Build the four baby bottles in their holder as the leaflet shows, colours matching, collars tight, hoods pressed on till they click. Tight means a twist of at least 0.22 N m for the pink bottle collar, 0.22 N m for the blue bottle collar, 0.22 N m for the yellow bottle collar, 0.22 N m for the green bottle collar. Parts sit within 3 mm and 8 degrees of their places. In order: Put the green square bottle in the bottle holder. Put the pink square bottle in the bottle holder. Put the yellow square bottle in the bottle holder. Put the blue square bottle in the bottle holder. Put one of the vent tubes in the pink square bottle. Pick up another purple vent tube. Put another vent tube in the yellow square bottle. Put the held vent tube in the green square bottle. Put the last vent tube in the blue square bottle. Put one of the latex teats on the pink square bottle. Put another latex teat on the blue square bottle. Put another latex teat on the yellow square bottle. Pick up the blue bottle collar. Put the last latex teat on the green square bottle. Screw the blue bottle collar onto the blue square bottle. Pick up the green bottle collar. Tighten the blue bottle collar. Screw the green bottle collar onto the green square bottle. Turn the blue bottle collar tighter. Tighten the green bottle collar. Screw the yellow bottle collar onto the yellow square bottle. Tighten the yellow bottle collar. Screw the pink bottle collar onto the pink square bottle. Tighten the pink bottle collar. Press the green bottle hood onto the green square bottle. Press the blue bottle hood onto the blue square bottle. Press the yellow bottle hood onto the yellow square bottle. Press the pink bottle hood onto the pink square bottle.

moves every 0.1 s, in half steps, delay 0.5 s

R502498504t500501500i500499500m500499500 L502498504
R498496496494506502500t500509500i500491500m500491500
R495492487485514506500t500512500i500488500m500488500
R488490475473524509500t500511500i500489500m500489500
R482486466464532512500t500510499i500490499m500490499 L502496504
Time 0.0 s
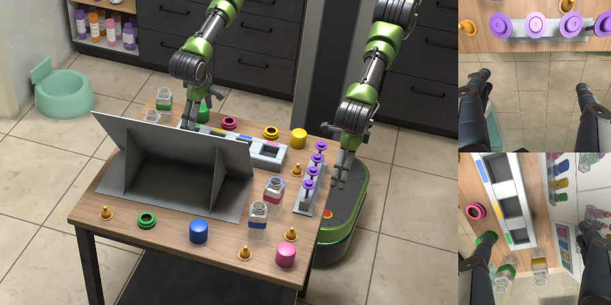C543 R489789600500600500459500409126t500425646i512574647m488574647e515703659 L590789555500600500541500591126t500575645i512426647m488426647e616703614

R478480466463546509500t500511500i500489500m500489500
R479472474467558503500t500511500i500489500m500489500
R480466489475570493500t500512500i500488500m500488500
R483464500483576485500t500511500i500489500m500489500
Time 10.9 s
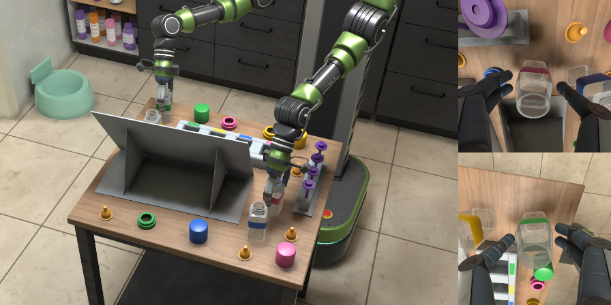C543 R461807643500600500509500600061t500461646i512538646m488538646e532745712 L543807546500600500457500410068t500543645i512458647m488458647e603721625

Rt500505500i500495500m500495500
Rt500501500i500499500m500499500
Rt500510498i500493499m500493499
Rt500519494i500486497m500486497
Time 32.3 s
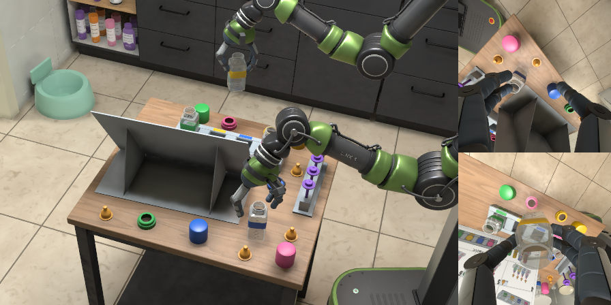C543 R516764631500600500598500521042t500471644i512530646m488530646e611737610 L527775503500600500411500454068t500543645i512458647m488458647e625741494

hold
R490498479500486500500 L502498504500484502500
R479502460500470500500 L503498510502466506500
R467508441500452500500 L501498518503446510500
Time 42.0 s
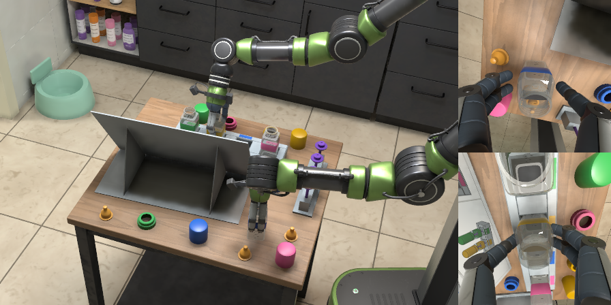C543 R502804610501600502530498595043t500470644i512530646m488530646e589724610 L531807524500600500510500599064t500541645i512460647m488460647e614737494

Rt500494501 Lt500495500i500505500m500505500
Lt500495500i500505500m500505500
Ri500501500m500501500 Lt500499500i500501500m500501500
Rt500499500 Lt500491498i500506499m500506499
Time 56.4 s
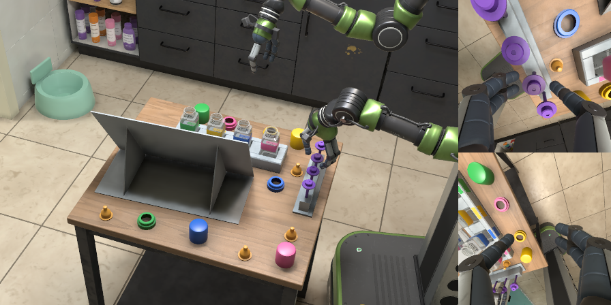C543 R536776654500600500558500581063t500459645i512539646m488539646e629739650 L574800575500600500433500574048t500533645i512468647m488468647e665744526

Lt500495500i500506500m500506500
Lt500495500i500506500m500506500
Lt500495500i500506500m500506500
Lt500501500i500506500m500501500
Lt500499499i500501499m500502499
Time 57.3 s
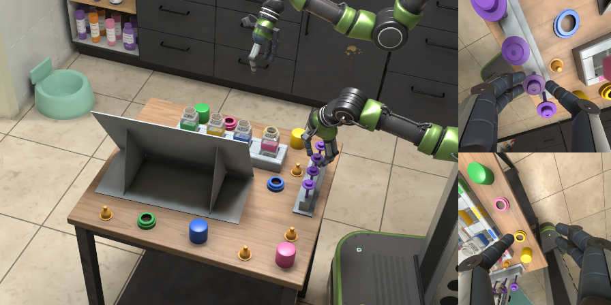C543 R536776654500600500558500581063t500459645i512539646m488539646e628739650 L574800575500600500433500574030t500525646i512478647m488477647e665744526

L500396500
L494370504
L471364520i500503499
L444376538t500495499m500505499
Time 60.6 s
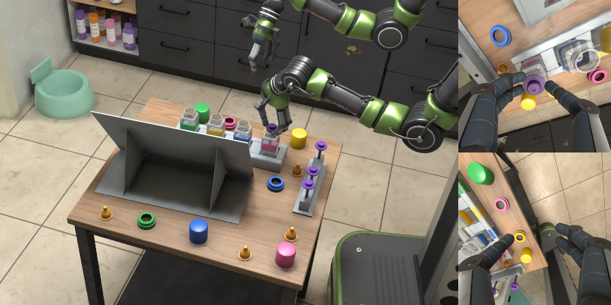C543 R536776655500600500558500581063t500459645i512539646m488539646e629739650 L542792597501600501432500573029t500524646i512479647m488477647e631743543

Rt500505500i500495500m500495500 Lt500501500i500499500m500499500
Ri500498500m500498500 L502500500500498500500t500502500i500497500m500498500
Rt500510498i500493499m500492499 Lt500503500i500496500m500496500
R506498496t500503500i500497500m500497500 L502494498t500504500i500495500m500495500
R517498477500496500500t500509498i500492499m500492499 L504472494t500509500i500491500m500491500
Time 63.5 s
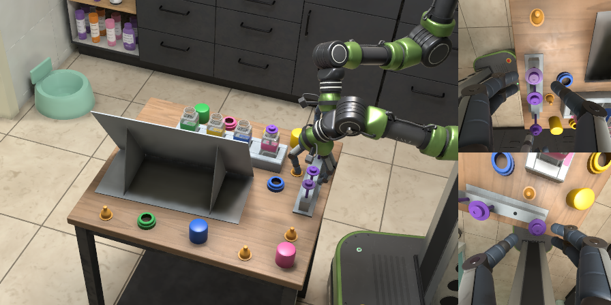C543 R579790588500600500491500600050t500466646i512533647m488533647e656745640 L565790548500600500409500542050t500534646i512467647m488467646e667744531

R504546506 L504540502500500500500
R502542502 L502532500
R502530500 L502524500
R502516500 L502514500
R502506500
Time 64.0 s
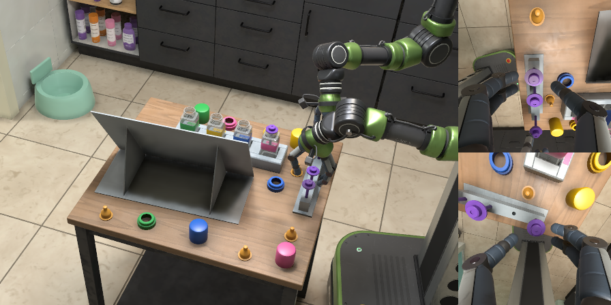C543 R579792588500600500491500600050t500466646i512533647m488533647e656745640 L566793548500600500409500542050t500534646i512467647m488467646e667744531

hold
hold
hold
hold
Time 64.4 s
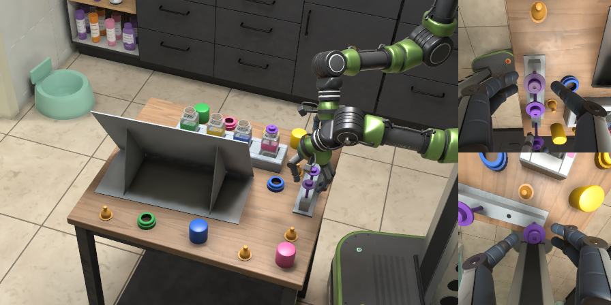C543 R579799589500600500491500600050t500466646i512533647m488533647e657745640 L566799548500600500409500542050t500534646i512467647m488467646e667744530

R502500502
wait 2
Rt500505500i500494500m500495500 Lt500495500i500505500m500505500
hold
Rt500505500i500494500m500495500 Lt500495500i500505500m500505500
Rt500505500i500494500m500495500 Lt500495500i500505500m500505500
Rt500505500i500494500m500495500 Lt500495500i500505500m500505500
Rt500505500i500494500m500495500 Lt500495500i500505500m500505500
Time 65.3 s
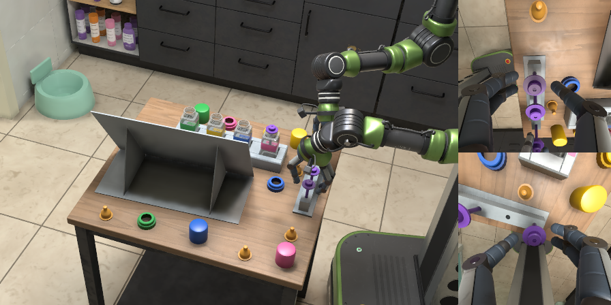C543 R579800589500600500491500600050t500466646i512533647m488533647e657745641 L566800548500600500409500542050t500534646i512467647m488467646e668744530

Rt500505500i500494500m500495500 Lt500495500i500505500m500505500
Rt500501500i500499500m500495500 Lt500495500i500505500m500505500
Ri500499499m500494500 Lt500500499i500505500m500499500
Rt500504499i500496499m500498500 Lt500496498i500502499m500502499
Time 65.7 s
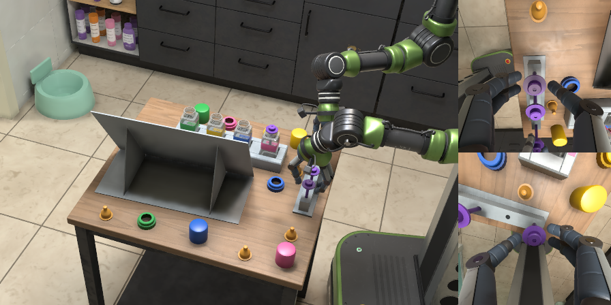C543 R579800589500600500491500600038t500472646i512526647m488528647e657745641 L566800548500600500409500542039t500528646i512473647m488472646e668744530

Rt500506498i500494498m500499499 Lt500494498i500502499m500504499
Ri500495499 Lt500495499i500501499m500504499
R502486500i500496499 L500486500i500502499m500503499
R502464500500502500500t500504499m500498499 L500464502t500497499i500503499
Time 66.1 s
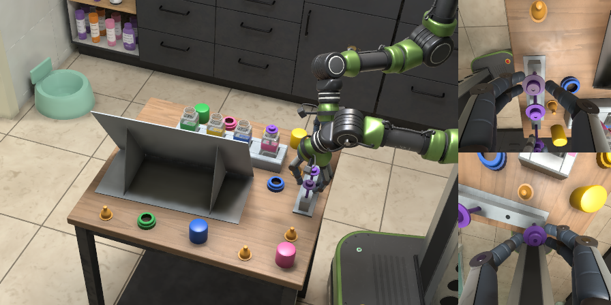C543 R579800589500600500491500600031t500475646i512523648m488522647e657745641 L566800548500600500409500542030t500524646i512478647m488476647e668744530

R502436500500504500500m500497499 L500432502
R502414500500506500500 L500402502
R502410502500506500500 L487392513500508500500
R502422502 L462400532500520500500
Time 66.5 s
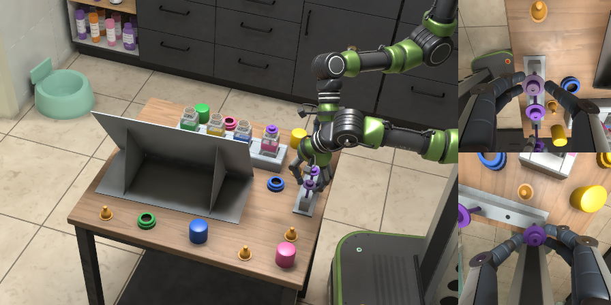C543 R579800589500600500491500600029t500476645i512522647m488522647e657746641 L566800548500600500409500542030t500523645i512477647m488476647e668744530

R502446502i500495499 L437424550500532498500m500504499
R500470500500502498500t500505499 L422452561500538498500t500496499
L424474559500536498500
L437488550500528500500
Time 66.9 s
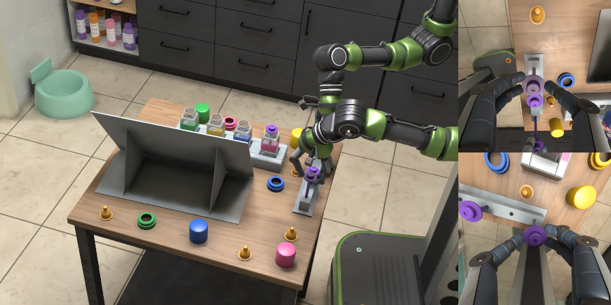C543 R579791589500600500493500600029t500476645i512522647m488522647e657745641 L566791549500600500409500542030t500523645i512478646m488476646e667744530

L460494535500518500500
L481496519
L497498508502504502500
hold
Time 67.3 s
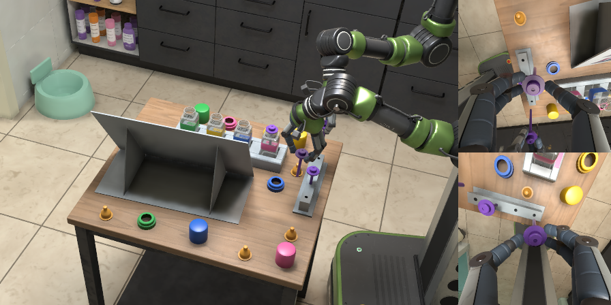C543 R579780589500600500495500600029t500476645i512522647m488522647e655745640 L557776556500600500417500556030t500523645i512478646m488476646e653746532

L502500500
hold
hold
R502498502e498506500 L502496500e496506500
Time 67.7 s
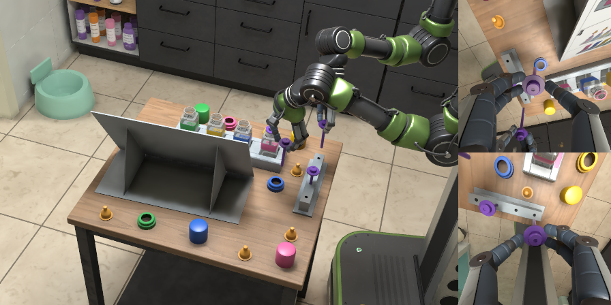C543 R579780589500600500496500600029t500476645i512523647m488522647e655745640 L548775563501600499425501566030t500523645i512478646m488476646e641745534

Re496516498 Le492514503
Re494524496 Le488524503
R502496500e490532495 Le486532503
Re488538495 Le482538503
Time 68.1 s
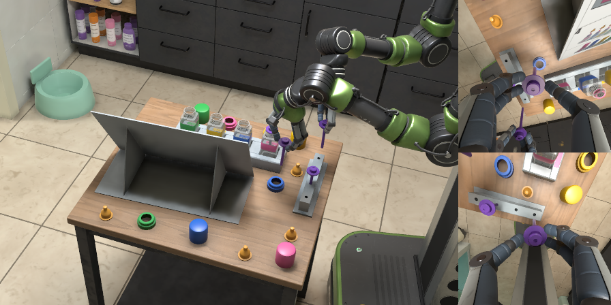C543 R579780589500600500496500600029t500476645i512523647m488522647e655745640 L548775563500600500425500567030t500523645i512478646m488476646e641745534

Re484544493 Le480542503
Re482546493 Le476546506
Re481548491 Le474546506
Re479548491 Le474546506
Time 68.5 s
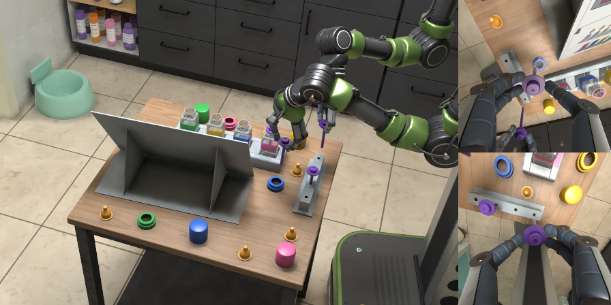C543 R579780589500600500496500600029t500476645i512523647m488522647e655747640 L548775563500600500425500567030t500523645i512478646m488476646e641747535

R502500500e479546491 L502498500e474544506
Re479542491 Le474540506
Re482536493 L502500500e478534505
R502500500e486528493 Le480526503
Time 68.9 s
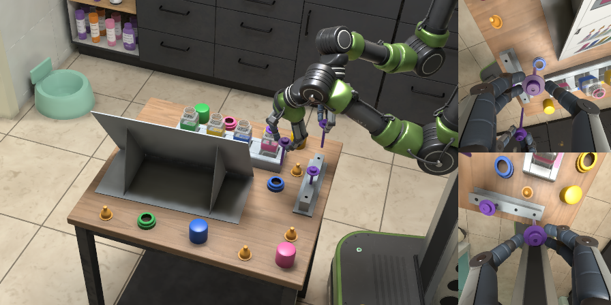C543 R579780589500600500496500600029t500476645i512523647m488522647e653755639 L547775563500600500425500567030t500523645i512478646m488476646e638754535

Re490520495
hold
hold
hold
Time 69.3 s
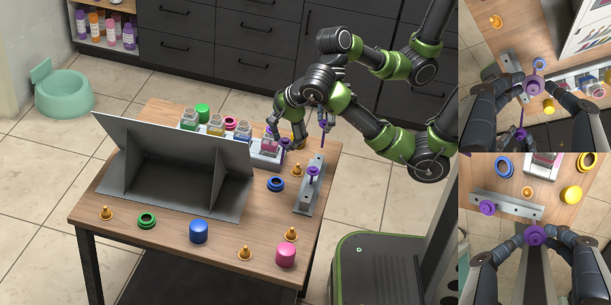C543 R579780589500600500496500600029t500476645i512523647m488522647e649763637 L548775563500600500425500567030t500523645i512478646m488476646e634762536

R500500504 L500498502
R485500517500506500500 L491482511500502500500
R464500534500514500500 L478462525500504500500
R439500556500524500500 L453452551500510500500
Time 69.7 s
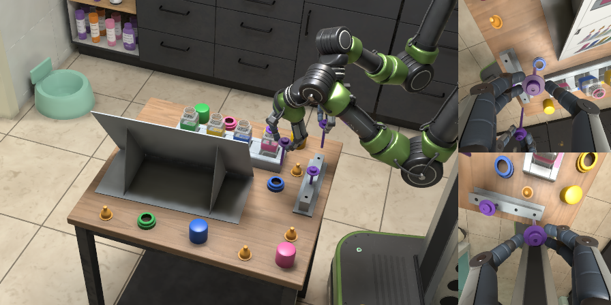C543 R579780589500600500496500600029t500476645i512523647m488522647e647767636 L547775563500600500425500567030t500523645i512478646m488476646e632766536

R419500575500530500500 L433456574500514500500
R407502588500532502500 L416466592500516500500
R404506590500532502500 L408476598500516500500
R409508586500530502500i500494498m500496499 L406482600500514500500
R419512577502526502500 L406488600500514502500
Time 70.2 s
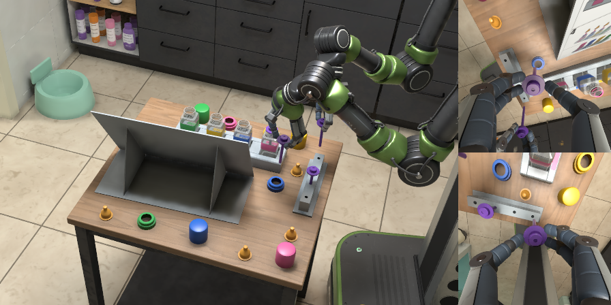C543 R577780591500600500499500600029t500476645i512523647m488522647e646767637 L546772564500600500426500567030t500523645i512478646m488476646e629765537

R438520560502520502500 L406492600500514502500t500496500i500504499
R457524543502514502500m500497499 L406496600500512502500
R477518523 L410500596502510502500
L419504587502510502500
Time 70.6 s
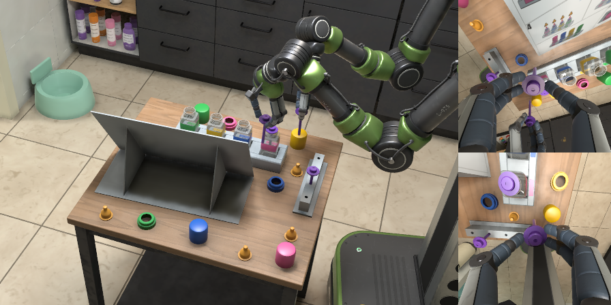C543 R561781605501600500517500599029t500476645i512523647m488522647e639765638 L532766578501600500432501573030t500523645i512478646m488476646e612759544

L438516566
L461524543
L481522519
hold
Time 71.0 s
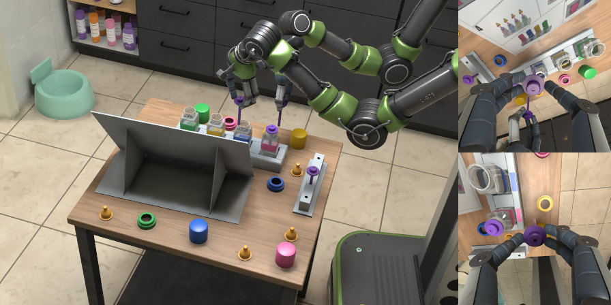C543 R549784617501600500530500595029t500476645i512522647m488522646e633763640 L515765596501600499438501579030t500523646i512478646m488476646e597748554

L500504500500502502500t500497499i500503499
L502500498500502502500m500503500
hold
L502500500
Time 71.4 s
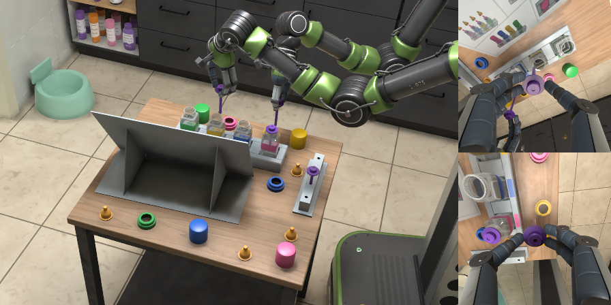C543 R548785618500600500531500595029t500476645i512522647m488522646e633763640 L503767609501600499442501581030t500523646i512478646m488476646e588738561

L500512502i500502499
L498530502
L498556502
L500576500
